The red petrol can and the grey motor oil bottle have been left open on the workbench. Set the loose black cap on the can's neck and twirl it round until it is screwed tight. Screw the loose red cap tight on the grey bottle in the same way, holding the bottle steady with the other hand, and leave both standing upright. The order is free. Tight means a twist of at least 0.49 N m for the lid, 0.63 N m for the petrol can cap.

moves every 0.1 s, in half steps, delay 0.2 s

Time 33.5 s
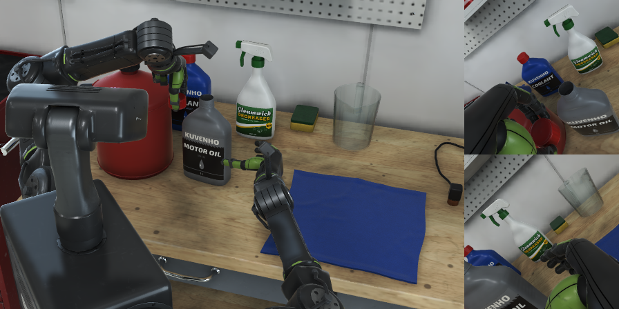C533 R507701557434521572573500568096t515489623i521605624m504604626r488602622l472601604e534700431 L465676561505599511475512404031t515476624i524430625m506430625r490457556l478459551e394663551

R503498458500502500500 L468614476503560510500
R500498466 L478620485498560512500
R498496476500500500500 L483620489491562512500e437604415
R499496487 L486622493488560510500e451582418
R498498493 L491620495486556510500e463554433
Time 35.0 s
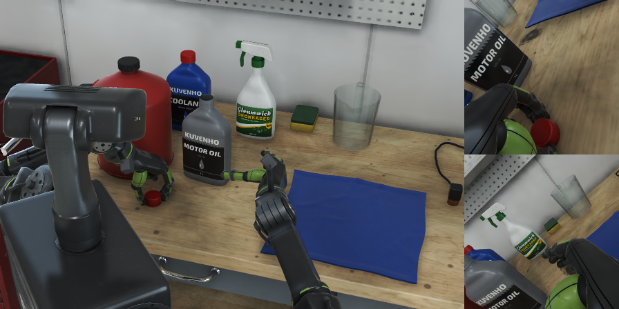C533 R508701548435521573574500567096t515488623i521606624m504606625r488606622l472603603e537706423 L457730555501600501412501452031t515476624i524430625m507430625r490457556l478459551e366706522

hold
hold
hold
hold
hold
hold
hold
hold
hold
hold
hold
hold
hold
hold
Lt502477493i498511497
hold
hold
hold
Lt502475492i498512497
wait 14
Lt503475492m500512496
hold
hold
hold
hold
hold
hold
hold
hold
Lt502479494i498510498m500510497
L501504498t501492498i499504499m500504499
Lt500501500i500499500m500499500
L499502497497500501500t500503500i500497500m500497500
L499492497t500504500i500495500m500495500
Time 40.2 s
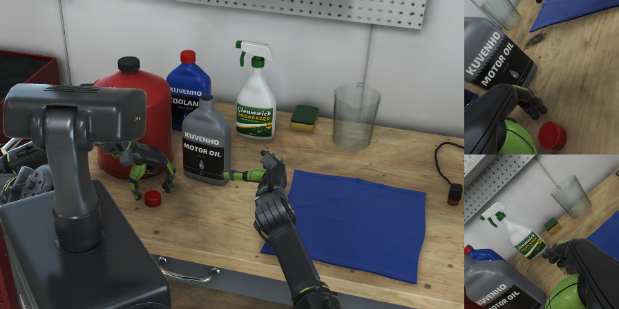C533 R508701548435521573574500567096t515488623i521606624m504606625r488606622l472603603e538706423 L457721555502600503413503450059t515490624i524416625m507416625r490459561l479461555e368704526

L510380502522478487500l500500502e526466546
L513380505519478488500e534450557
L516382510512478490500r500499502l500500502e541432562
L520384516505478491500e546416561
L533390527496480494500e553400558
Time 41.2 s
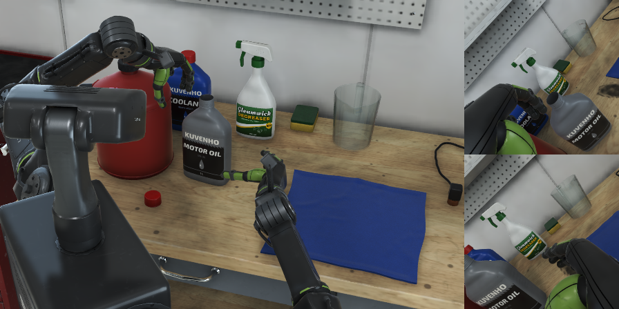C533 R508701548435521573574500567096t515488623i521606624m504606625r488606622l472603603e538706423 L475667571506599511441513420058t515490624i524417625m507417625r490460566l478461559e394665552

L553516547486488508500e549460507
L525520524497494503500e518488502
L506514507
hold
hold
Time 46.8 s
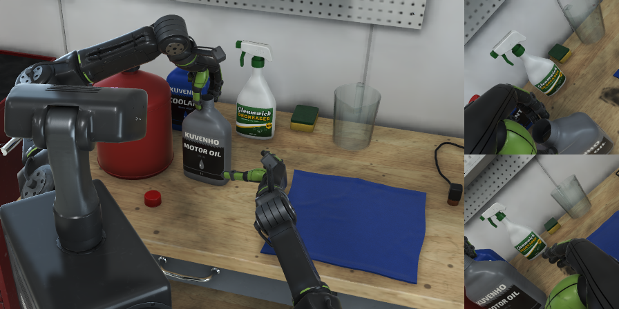C533 R508701548435521573574500567096t515488623i521606624m504606625r488606622l472603603e538706423 L487681582500600500448500414029t515476624i524431625m507432625r490460566l479461560e403660554

Lt502480494i498510497m499509496r500500497l500500498
Lt504466486i497517494m499516492l501500497
Lt504462483i497520492m499518491r500500497
Lt505461483i497522492m499520491r500500497l501499497
L499492497t505462483r500500497
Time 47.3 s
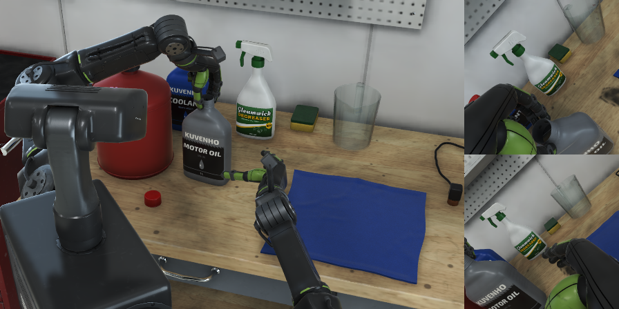C533 R508701548435521573574500567096t515488623i521606624m504606625r488606622l472603603e538706423 L487681582500600500448500414025t515473624i523433625m506434625r490460564l479461557e403660554

L499488497r500500497l500500498
L501482496r500500497l500500498
L500476496
L500474496r500499498l500499498
L500480496t504463484m500519492r500499498l500499498
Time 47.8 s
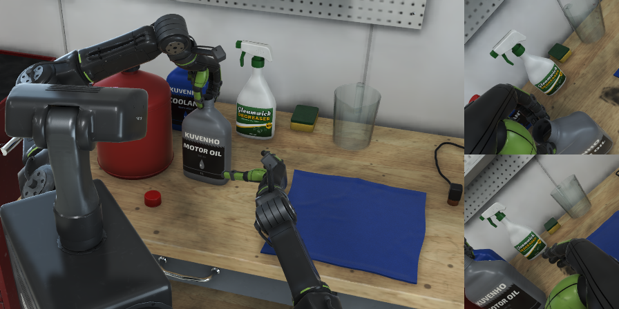C533 R508701548435521573574500567096t515488623i521606624m504606625r488606622l472603603e538706423 L487680582500600500448500414025t515473624i523433625m506435625r490460559l479460554e403659554

L500480496
hold
Lt503465485i498520493m498518492r500499499l500499499
Lt503466486i498519494m498517492
Lt503467487r499499499
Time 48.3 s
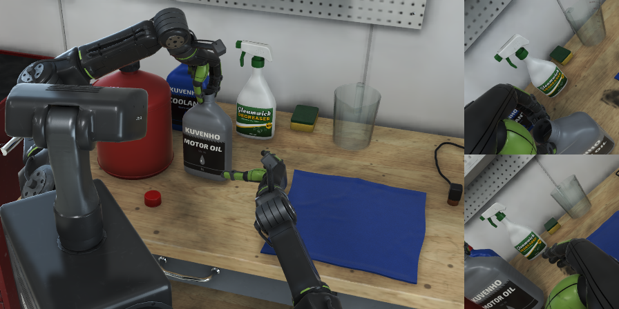C533 R508701548435521573574500567096t515488623i521606624m504606625r488606622l472603603e538706423 L487677582500600500448500414025t515473624i523433625m507435626r490459557l478459551e404658554

L498492495t503468487m500516493r499498499
hold
Lt502469488i499518494
hold
Lt502470488m499515493
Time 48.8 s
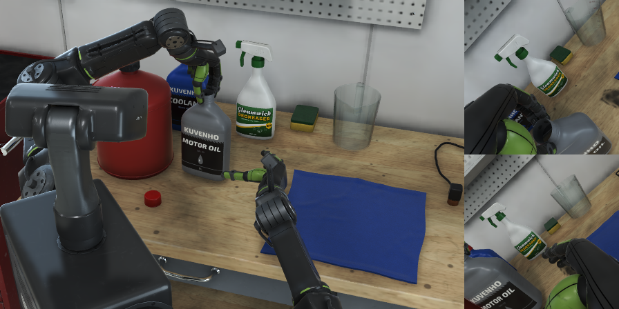C533 R508701548435521573574500567096t515488623i521606624m504606625r488606622l472603603e538706423 L487677582500600500448500414025t515474624i523433626m506435626r490457556l478458551e404658554

Lt503471489i497517495
hold
hold
hold
Lt503471490i498516495m499514494
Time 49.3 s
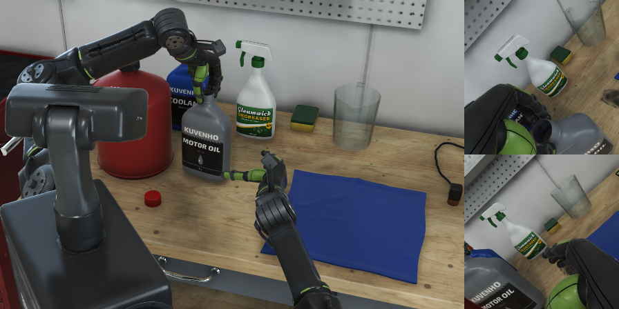C533 R508701548435521573574500567096t515488623i521606624m504606625r488606622l472603603e538706423 L487677582500600500448500414025t514474624i524433626m506435625r490457556l478458551e404658554

Lt503472490
hold
hold
hold
hold
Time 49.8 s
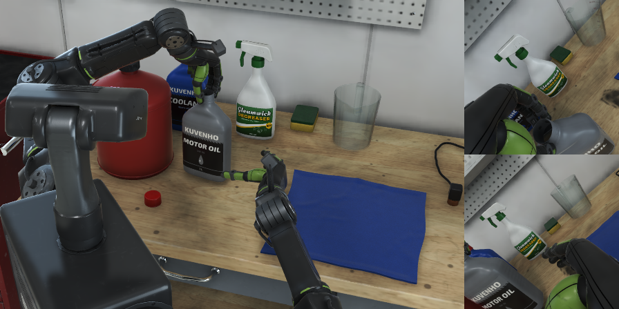C533 R508701548435521573574500567096t515488623i521606624m504606625r488606622l472603603e538706423 L487677582500600500448500414024t514474624i525433626m505436625r490457556l478458551e404658554

Lt504473491m501512495
L500492494500502500500
L505492487500508500500
L508490477501514498500
L514490469501520498500t503474491i496515495m499511495
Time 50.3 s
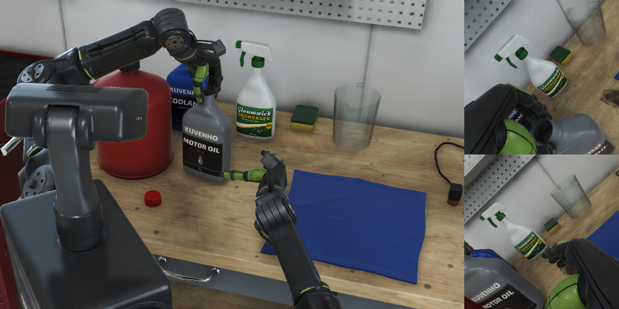C533 R508701548435521573574500567096t515488623i521606624m504606625r488606622l472603603e538706423 L487678581500600500446500416024t515474624i526433626m506436625r490457556l478458551e404659554

L516492461500526500500
L517492459500528500500
L517492459500528500500t504471490i497517495m500512495
L519494460500528500500t504470489i497518494m500513495
L518496462500526500500
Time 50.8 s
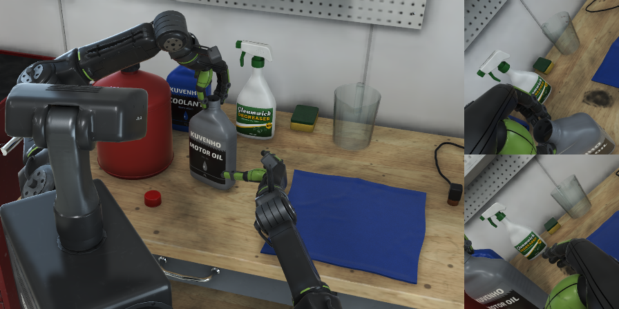C533 R508701548435521573574500567096t515488623i521606624m504606625r488606622l472603603e538706423 L492677572500600500428500431024t515474624i524433626m505436625r490457556l478458551e404659554

L514498469498520499500
L509500476498512499500
L504504484500506500500t503471490i497517494m500512495
L501506492
L500504496
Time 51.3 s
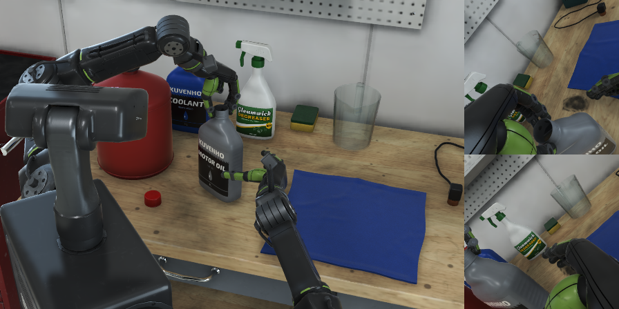C533 R508701548435521573574500567096t515488623i521606624m504606625r488606622l472603603e538706423 L495679566500600500418500443024t515474624i524433626m505436625r490457556l478458551e404659554

L499498497t503472490
hold
hold
Lt503471489
hold
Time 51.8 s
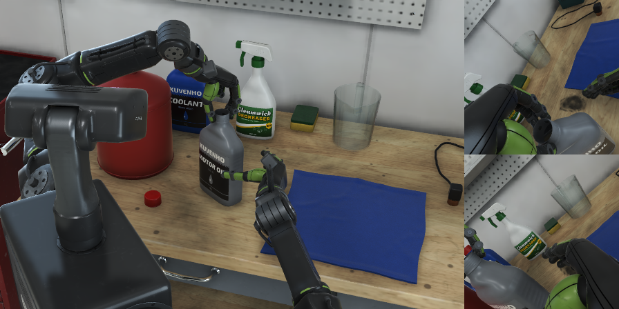C533 R508701548435521573574500567096t515488623i521606624m504606625r488606622l472603603e537706423 L495681565500600500418500443024t515474624i524433626m505436625r490457556l478458551e404660554

hold
hold
hold
hold
Li497518494
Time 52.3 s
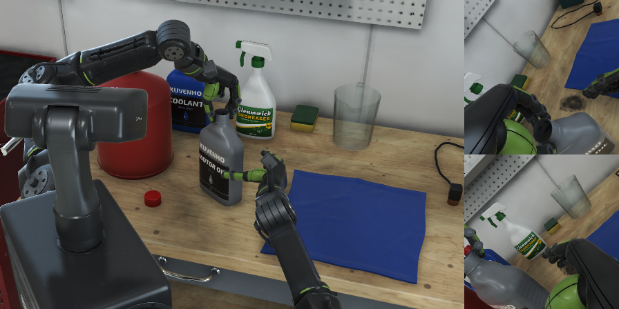C533 R508701548435521573574500567096t515488623i521606624m504606625r488606622l472603603e537706423 L495681565500600500418500443024t515474624i524433626m505436625r490457556l478458551e404660554

hold
hold
hold
Lt502470490
hold
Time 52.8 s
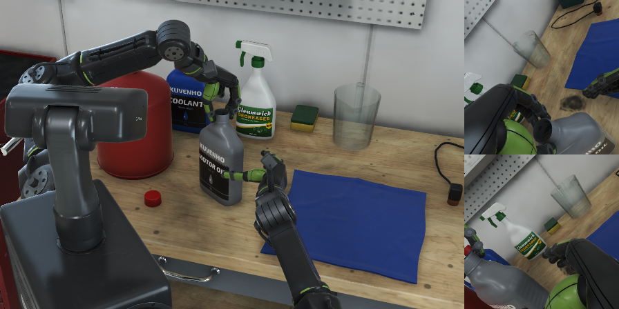C533 R508701548435521573574500567096t515488623i521606624m504606625r488606622l472603603e537706423 L495681565500600500418500443024t515474624i524433626m505436625r490457556l478458551e404660554

hold
hold
Lt502471489m501512495
hold
hold
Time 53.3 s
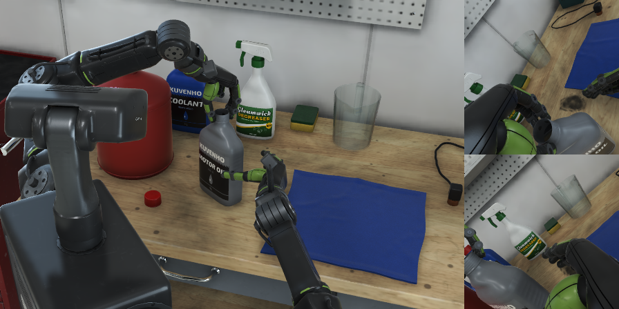C533 R508701548435521573574500567096t515488623i521606624m504606625r488606622l472603603e537706423 L495681565500600500418500443024t515474625i524433626m505436625r490457556l478458551e404660554

Lt502472490m500511495
hold
hold
hold
Lt502471489m500512495
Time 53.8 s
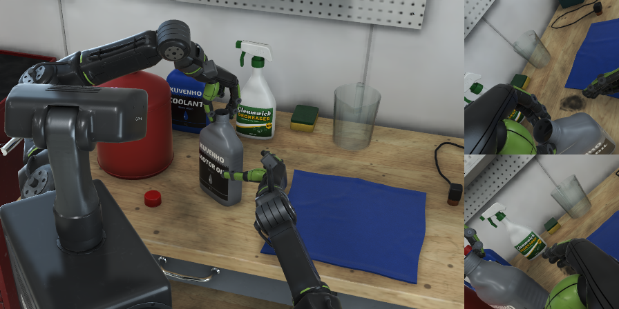C533 R508701548435521573574500567096t515488623i521606624m504606625r488606622l472603603e537706423 L495681565500600500418500443024t515474624i524433626m506436625r490457556l478458551e404660554

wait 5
Lt502470489i497519494
hold
hold
hold
hold
Lt502471490
hold
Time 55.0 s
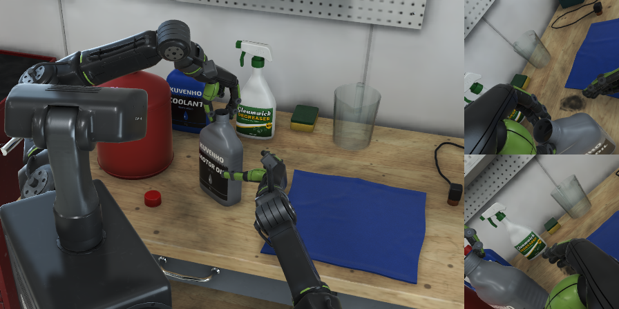C533 R508701548435521573574500567096t515488623i521606624m504606625r488606622l472603603e537706423 L495681565500600500418500443024t515474624i524433626m506436625r490457556l478458551e404660554

hold
hold
Lt502472490i497517494m500511496
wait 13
Lt503472490
L500500496t502484496i498510497m500506498
Lt500499500i500501500m500501500
L499498497t500502500i500498500m500498500
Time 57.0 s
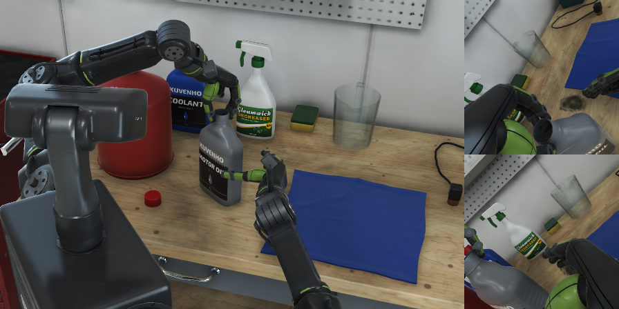C533 R508701548435521573574500567096t515488623i521606624m504606625r488606622l472603603e537706423 L495681565500600500418500443025t515475624i524434626m507436625r490457556l478458551e404660554

Lt500503500i500496500m500496500
L499492497t500507500i500491500m500490500r500501502l500501501e499490497
L499484497t500519499i500481500m500479500r500502504l500502504
L494466493503500497500t500523499i499479500m500477500r501503505l501503504
L484444490506500496500t500515499i499485499r500501506l501501505
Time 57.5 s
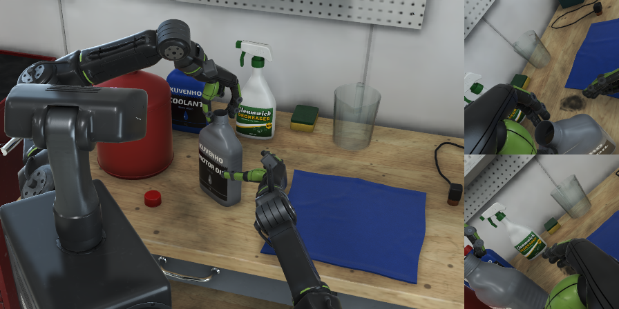C533 R508701548435521573574500567096t515488623i521606624m504606625r488606622l472603603e538706423 L495679565500600500418500443056t515490625i524418626m507419626r490459559l478460553e404658554

R496498500 L459438485512502491500t500505500
R487500506500502500500 L420456473522504487500r500499503l501500503
R476500514500504500500e481506523 L389484466527504484500r500500502l500500502
R466502524500506500500e476502532 L381510465525504490500r500500502l500500502
R464504529501506498500e472500536 L393538467516506497500
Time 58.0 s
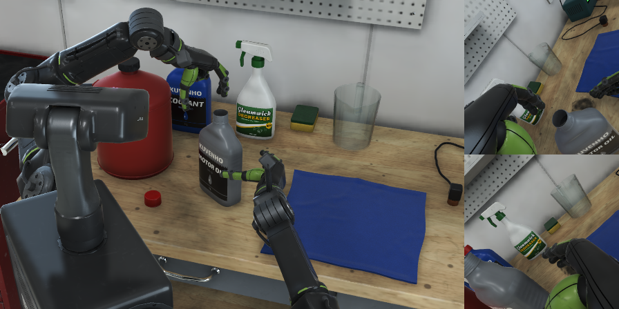C533 R505702551436521574576500565096t515488623i521606624m504606625r488607622l472603603e535707425 L476669560512598517417519447076t515499624i524408625m507408625r490459565l478461558e392667551

R467504533500506500500e467498539 L414568473507506505500
R469504533 L437594481497504509500r500501501e449596447
R470504534500502500500 L460608487484504513500e457580448
R474504529e459512532 L479614494476506514500e466560453
R482500519e466512524 L487612500471506515500e472538460
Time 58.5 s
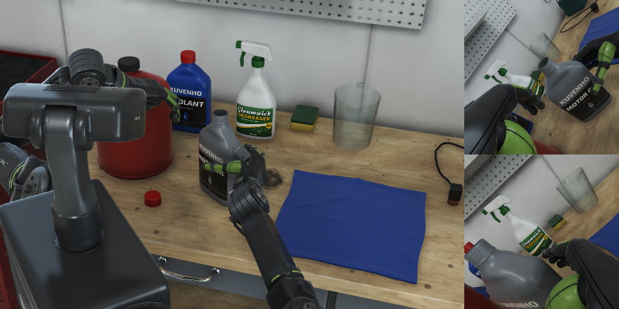C533 R496703561439521576578500563096t515488623i521606624m504606625r488607622l472603603e527707435 L458692556507599515414514451076t515499624i524408625m507408625r490460566l478461559e376693538

R490500509e480506514 L492596499474504512500e478524468
Re489502507 L496566499487502506500e485516477
L501536498e491514484
L501514496500500500500
hold
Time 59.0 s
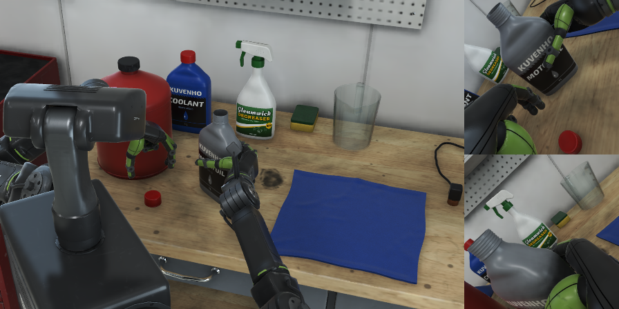C533 R494704563439521576578500563096t515488623i521606624m504606625r488607622l472603603e522709438 L456711555500600500412500452076t515499624i524408625m507408625r490460566l478461559e370700531

hold
hold
hold
R499496497
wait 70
Rt500508501i500494501m500495500r500496500l500496502 L499518497t500495500i500506500m500505500
R499498497t500516501i500484501m500487500r500488500l500491505 L499540497
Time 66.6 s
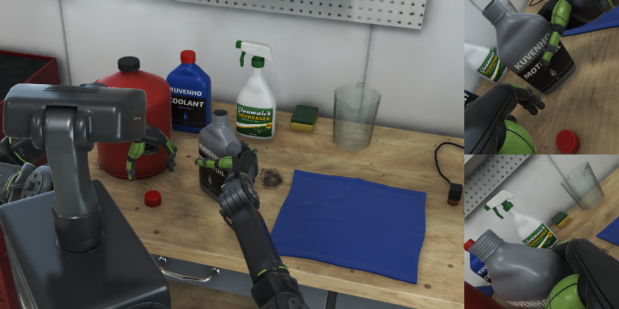C533 R494703563439521576578500562096t515488623i521606624m504606625r488607622l472603603e522709438 L456712555500600500412500452076t515499624i524408625m507408625r490460566l478461559e370700531

Rt500515501i500485501m500487500l500490505 L499558497t500495500i500506500m500505500e485520471
Rt500512500i500488500m500488500r500489500l500489504 L500566496500500500500t500495500i500503500m500504500e486522469
Rt500512500i500488500m500488500r500489500l500489502 L500556496t500495500i500503500r500500499e489520472
Rt500513500i500488500m500488500r500488500l500488501 L499538497t501484499i500509500m499508499r500500498l501500498
Rt500512500i500497500m500488500r500488500l500492499 L499522497t500495500i500503500m500503499r500499500l501500500
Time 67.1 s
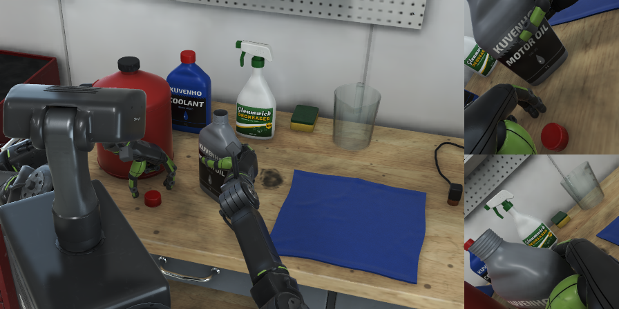C533 R494703563439521576578500562063t515508624i521585625m504588625r488590622l473587610e522709438 L456727555500600500412500452061t515492624i523415625m507415626r490460566l478461559e367704524

Rt500501500i500503500m500488500r500488500l500498500 L499514497t500503500i500498500m500499500r500500501
Rt500507499i500496500m500499500r500499500l500501500 Lr500500501l500500501
Rt501524496i500487499m500497499r500498499l500499500
Rt503540489i499479496m500494497r500496499l500499500 Lm500499500
Rt503541488i499479496m500490498
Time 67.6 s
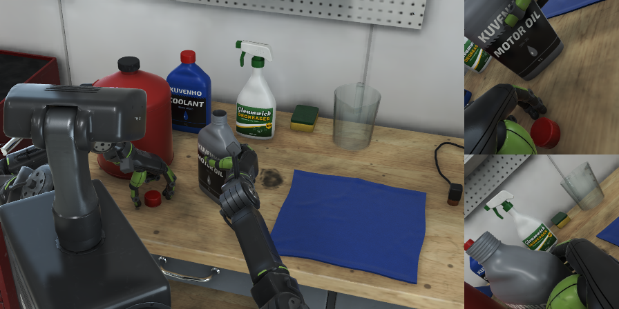C533 R494703563439521576578500562052t515514624i521581626m504582625r488581622l472581609e522709438 L456731555500600500412500452059t515490624i524416625m506416625r490460566l479461559e366705522

Rt503542487i499476496m500487498l500498500 Lt500493500i500506500m500506500
Rt503541487 Lt500487500i500512500m500512500
L503496499t500488500i500512500m500512500
Ri500476495m501488497l500498500
L501496498t501492499i500504500m500504499r500500499l500500499
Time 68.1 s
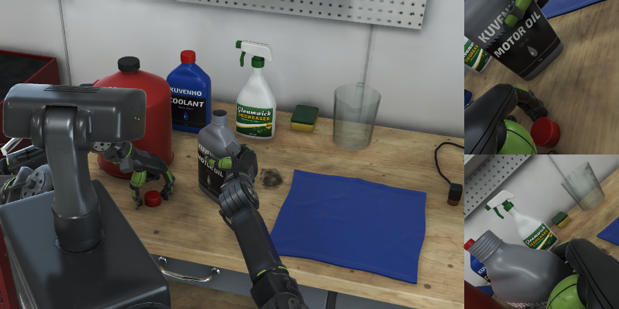C533 R494703563439521576578500562051t515515624i520581626m503581625r487581622l472580609e522709438 L456730555500600500412500452038t515480624i524427625m506426625r490460566l479461559e366705523

Lt502477493i499510497m499510496r500500497l500500498
Lt504464486i498518495m499517493l501500497
Lt503464485i498519494m499517493r500500497
L501496498t503464486i498521494m500520493r500500497l501499497
L501486498i497522494r500500497
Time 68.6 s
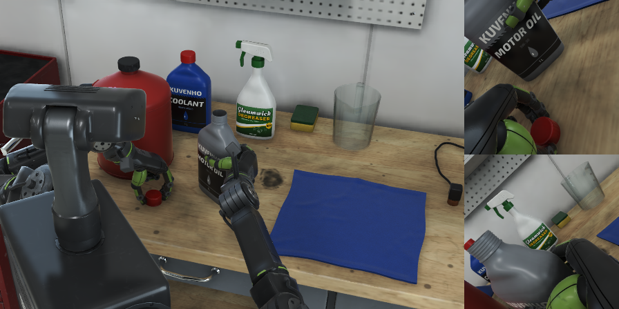C533 R494703563439521576578500563051t515514625i521580626m504581625r487581622l472580609e522709438 L456730555500600500412500452030t516474624i524429625m505429624r490460563l479461557e366705523

L501472496t503466486i497521494m500519493r500500497l500500498
L501438496508500496500t503468488i497517495m500516494r500500497l500500498e509498512
L505406498515500493500t502474491i498514496m500513495l500500498e514496520
L513384500525500490500t501478493i498512497m500511496r500499498l500499498e520484533
L520376503530500488500t501480494i499511497m500510497e525474543
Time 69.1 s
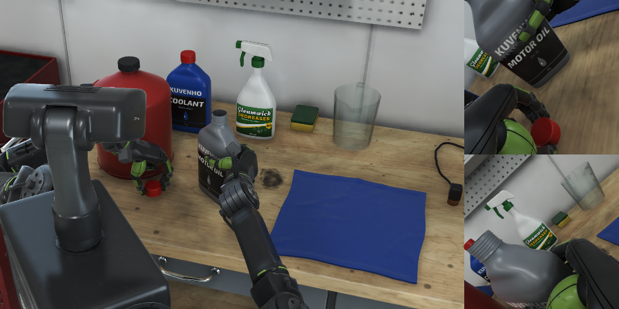C533 R494703563439521576578500563051t515514625i521580626m504581625r487581622l472580609e522709438 L457718556503600506412506452031t515476624i524429625m506430625r490460559l479460553e368703526

L524372509523500489500t501481495i499510498m500509497r500499499l500499499e534456557
L529374513511502493500t501480495i499511498r499499499l500499499e544432567
L538374518498502499500t501478494m500510497e552408572
L547382524485500505500t502476493i498512497m500511496r500499499
L567408533474500512500r500499499
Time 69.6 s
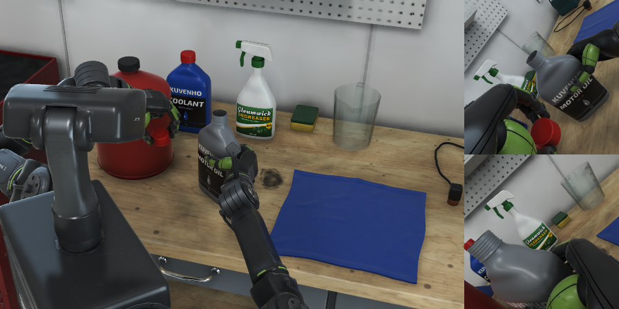C533 R494703563439521576578500562051t515514625i521580626m504581625r487581622l472580609e522709438 L466680560510598519413518454031t515476624i524430625m506430625r490459557l478458551e379687543

Rt502542486l501497500 L581440540469500514500i498513497r500498499
L568472536479500511500t502475492m500512496
L544494525490500505500
L519500511497500501500
L504498501
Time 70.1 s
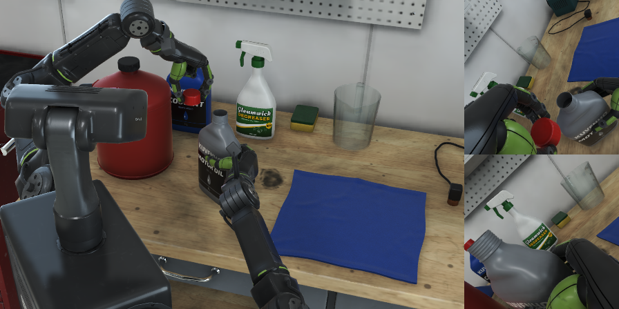C533 R494703563439521576578500563051t516514625i521580626m504581625r487581622l473580609e522709438 L481670568500600500412500453031t515476624i524430625m507430625r490457556l478458551e396663552

hold
hold
L526500493491500501500t502477493m499511496
L551504489482500504500e534466506
L556508487481500506500
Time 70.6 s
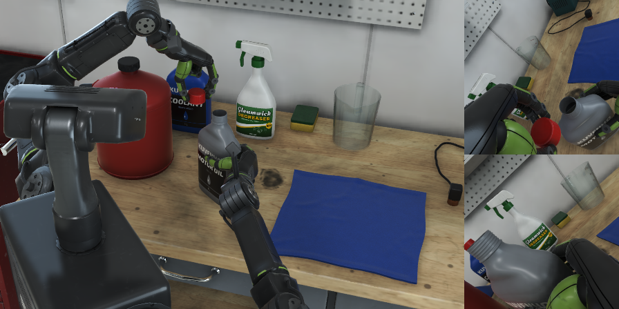C533 R494703563439521576578500562051t515514624i521580626m504581625r487581622l473580609e522709438 L486670568499600495412497453031t515476624i524430625m506430625r490457556l478458551e399661553

L545508489485500505500
L531510490489500502500
L520506492491500501500
L507506494
L501508492497500501500
